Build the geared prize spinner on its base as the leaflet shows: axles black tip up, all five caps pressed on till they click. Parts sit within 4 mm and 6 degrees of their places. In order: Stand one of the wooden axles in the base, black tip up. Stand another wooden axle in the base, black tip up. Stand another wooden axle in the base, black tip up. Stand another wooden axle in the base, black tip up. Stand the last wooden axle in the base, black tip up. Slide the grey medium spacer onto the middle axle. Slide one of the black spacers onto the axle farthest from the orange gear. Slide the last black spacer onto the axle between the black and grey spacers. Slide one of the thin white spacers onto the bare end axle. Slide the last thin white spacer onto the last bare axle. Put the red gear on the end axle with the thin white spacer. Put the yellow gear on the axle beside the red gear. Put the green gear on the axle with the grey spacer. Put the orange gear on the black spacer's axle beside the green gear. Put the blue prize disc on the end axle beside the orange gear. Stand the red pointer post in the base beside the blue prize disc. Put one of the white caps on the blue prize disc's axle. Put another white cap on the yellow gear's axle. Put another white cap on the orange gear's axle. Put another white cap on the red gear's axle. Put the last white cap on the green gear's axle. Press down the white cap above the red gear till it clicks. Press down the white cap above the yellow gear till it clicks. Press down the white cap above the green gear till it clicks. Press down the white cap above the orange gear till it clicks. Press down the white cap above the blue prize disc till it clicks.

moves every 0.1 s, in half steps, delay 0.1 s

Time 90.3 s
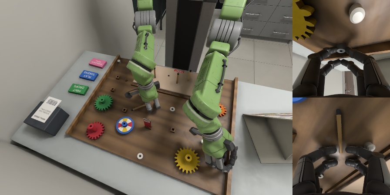C557 R490647334505600502466500594018t518483630i518517630m482517631r482483631e491593410 L552639268541582460570500572016t518515646i518483647m482493643r482506643e560584363

R480478493
R462482486500498503500
R447490483498498504500
R442494479496498505500
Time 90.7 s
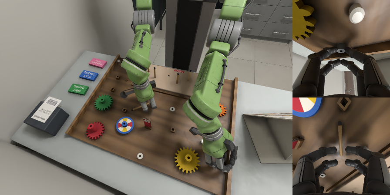C557 R485643332504600502465499594018t518483630i518517630m482517631r482483631e490591408 L552639268541582460570500572016t518515646i518483647m482493643r482506643e560584363

R450498483496498505500
R463500488498498504500
R481500494
R494498499
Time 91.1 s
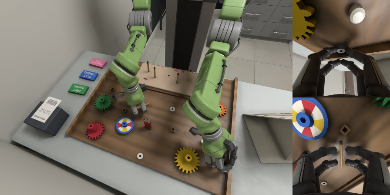C557 R475643328501600501464500593018t518483630i518517630m482517631r482483631e486590404 L552639268541582460570500572016t518515646i518483647m482493643r482506643e560584363

hold
hold
hold
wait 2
R500506503498500501500
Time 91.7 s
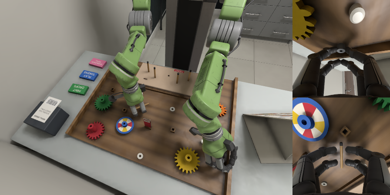C557 R475643328501600501464500593018t518483630i518517630m482517631r482483631e486590404 L552639268541582460570500572016t518515646i518483647m482493643r482506643e560584363

R500512503
R501516504
R500514503
R500510503
